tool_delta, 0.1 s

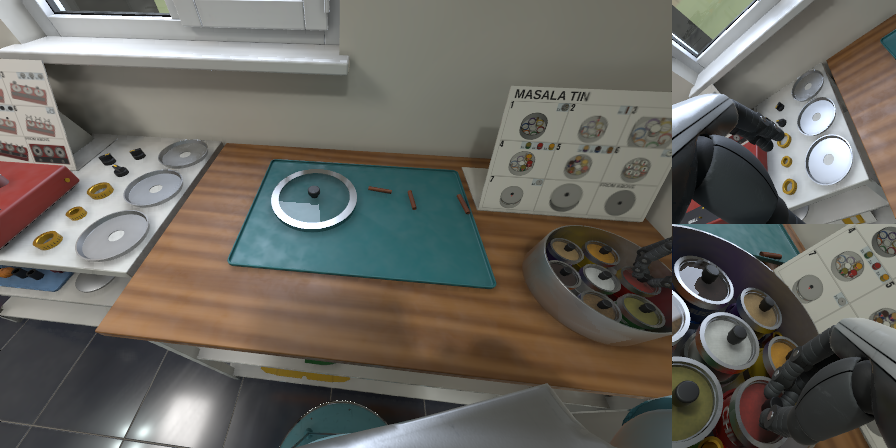R 603 423 217, 2 100 4, -41 -3 91, 6, tips 15 37 125, 23 58 125, 6 57 125. L -465 96 128, 0 100 0, 20 0 -98, 96, tips 15 12 123, 21 -106 124, 4 -106 125. Base. Head -11 50. Camera 495, 0 77 64, 100 0 0

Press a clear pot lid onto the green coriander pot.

R500500503500500500494t501513496i499494498m500493497 L500500500 B500500500
